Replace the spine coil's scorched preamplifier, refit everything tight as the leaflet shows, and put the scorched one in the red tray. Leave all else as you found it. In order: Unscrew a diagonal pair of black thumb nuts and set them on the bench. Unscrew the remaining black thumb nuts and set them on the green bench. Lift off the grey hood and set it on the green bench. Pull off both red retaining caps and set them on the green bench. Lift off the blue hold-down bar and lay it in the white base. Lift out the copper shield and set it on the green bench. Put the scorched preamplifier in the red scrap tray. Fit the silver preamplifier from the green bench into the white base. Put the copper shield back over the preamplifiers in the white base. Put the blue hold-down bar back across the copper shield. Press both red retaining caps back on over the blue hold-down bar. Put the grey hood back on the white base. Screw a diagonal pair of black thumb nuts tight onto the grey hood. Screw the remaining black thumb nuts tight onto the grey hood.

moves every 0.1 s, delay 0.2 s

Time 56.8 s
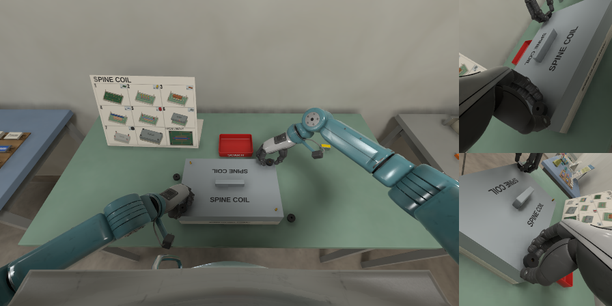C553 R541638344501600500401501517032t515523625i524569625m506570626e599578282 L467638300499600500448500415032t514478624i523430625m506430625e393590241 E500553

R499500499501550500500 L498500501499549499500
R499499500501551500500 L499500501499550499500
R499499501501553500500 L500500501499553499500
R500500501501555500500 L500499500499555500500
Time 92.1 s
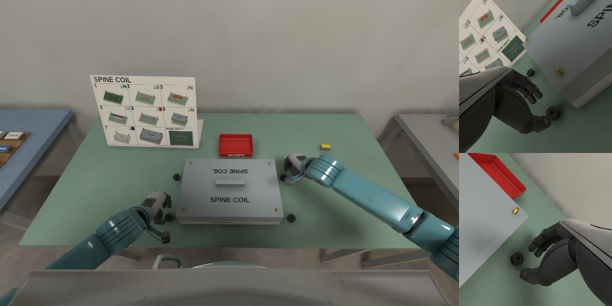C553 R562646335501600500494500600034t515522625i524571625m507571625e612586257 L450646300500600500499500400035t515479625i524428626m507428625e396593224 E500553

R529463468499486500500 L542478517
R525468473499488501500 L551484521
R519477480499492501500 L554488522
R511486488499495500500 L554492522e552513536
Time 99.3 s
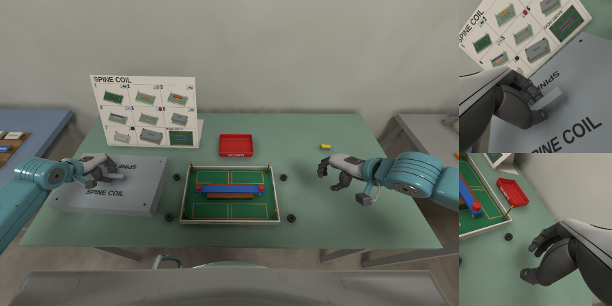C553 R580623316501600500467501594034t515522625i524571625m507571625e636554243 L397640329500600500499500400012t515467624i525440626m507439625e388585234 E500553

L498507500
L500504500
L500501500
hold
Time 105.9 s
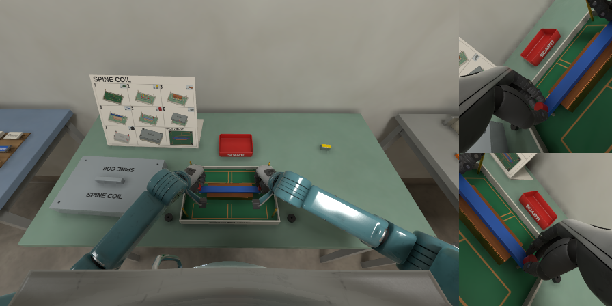C553 R532645321500600500480500598011t515535624i524560625m506561625e599595257 L476645322500600500478500402011t515467624i524441626m506440625e425607241 E500553

R500495500
Lt503479492i498512496
hold
Lt503478492m500510496
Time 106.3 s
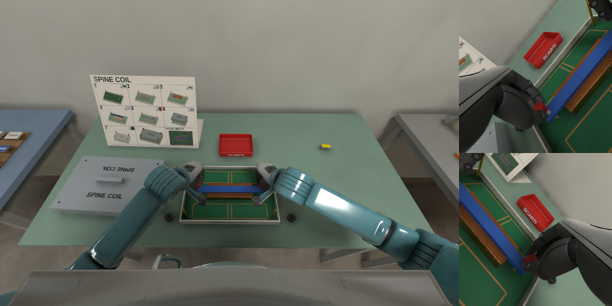C553 R532641321500600500480500598010t516535624i523560625m505561625e599595259 L476641322500600500478500402010t515467624i523441625m506441625e425606243 E500553

R503500500499501500500t501525490i498487495 L498500500500499500500i498513495m500511495
R514499500499504500500 L486498500500496500500t502478491
R528499500500507500500 L471498500500493500500
R542509500500509500500e525489485 L458507500500490500500e478494487
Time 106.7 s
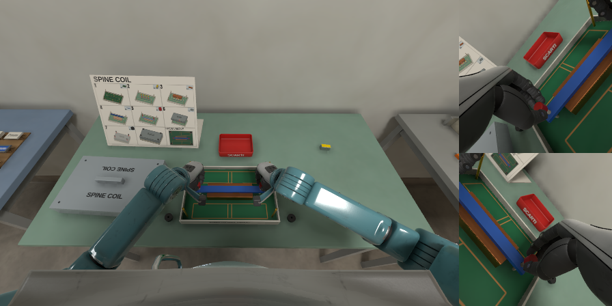C553 R532641321500600500480500598010t516535624i523560625m505561625e599595259 L475641322500600500479500402010t515466624i524442626m506440625e425606243 E500553

R549520500500511500500e526488481 L452518500500489500500
R546527500500511500500e520491481 L456527500500490500500
R536529499500508500500 L465529500500491500500
R521528499500505500500 L480528500
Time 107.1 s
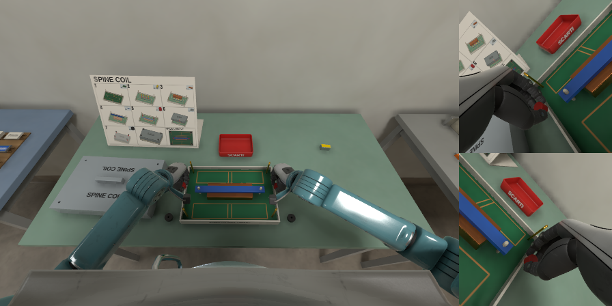C553 R548645322500600499493501600010t515535624i524560625m505561625e608591253 L460644323500600500491500400010t515466623i525442625m506440625e417605238 E500553

R508525500 L492525500
R501519500 L499520499
R500513500 L500513499
R500506500 L501506500
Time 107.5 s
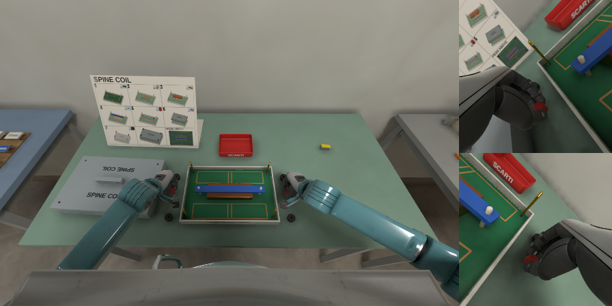C553 R558656321500600499501501600010t515535624i524560625m505561625e610591248 L450656323500600500499500400010t515466623i525442625m506440625e415604234 E500553

L501502500
hold
hold
Rt500513496i499494498m501494498 Lt501488497i498507498m500506498
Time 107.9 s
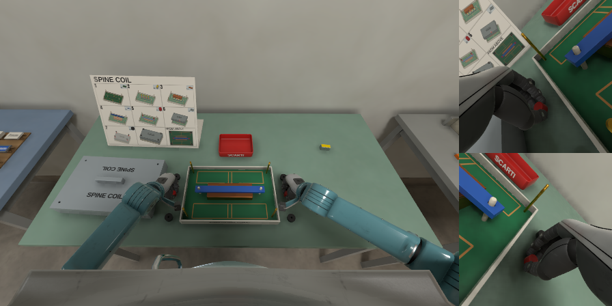C553 R558659322500600499501501600010t515535624i524560625m505561625e609592248 L450659322500600500499500400010t515466623i525442625m506440625e416604233 E500553

R500501500t501500500i500499500m500499500 Lt501500500i500501500m500501500
Rt500499500i500501500m500501500 Lt500501500i500499500m500499500
Rt500499500i500502500m499501500 Lt500501500i500498500m500498500
Rt500499500i500502500m500502500 Lt500501500i500498500m500497500
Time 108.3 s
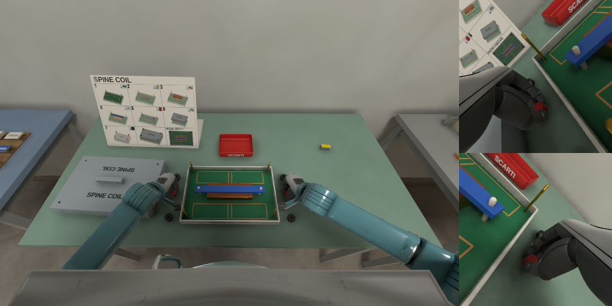C553 R558659322500600500501500600012t515534625i524560625m505561625e609592248 L450659322500600500499500400012t515468624i525442626m506440625e416604233 E500553

Rt500498500i500503500m500503500 Lt500502500i500497500m500497500
Rt500490499i500509500m500510500 Lt500509500i500489500m500491500
Rt500489499i500510500m501510500 Li499489499
Rt500492500i500506500m501506500 Lt500506500
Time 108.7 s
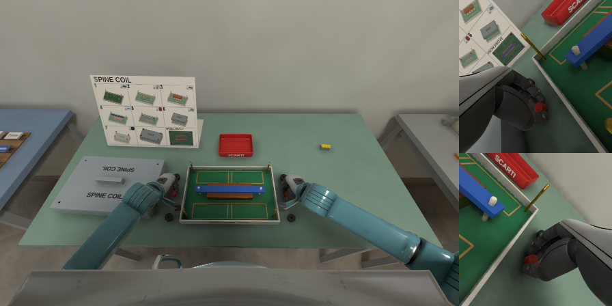C553 R558660321500600499501501600017t515532625i524563625m505564625e609592248 L450659322500600500499500400017t515470624i525439626m506437625e416604233 E500553

Rt500497500m501501500 Li499497500
Lm500499500
hold
R499492500 L500492500
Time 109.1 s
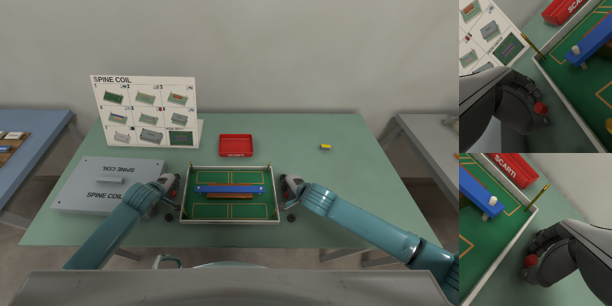C553 R558660321500600499501501600035t515522624i524572625m506572625e609592248 L450659322500600500499500400033t515477624i524429625m506429625e416604233 E500553

R498478500 L502479500
R489470501 L511470500
R475470501 L525470500
R460475501 L539476500
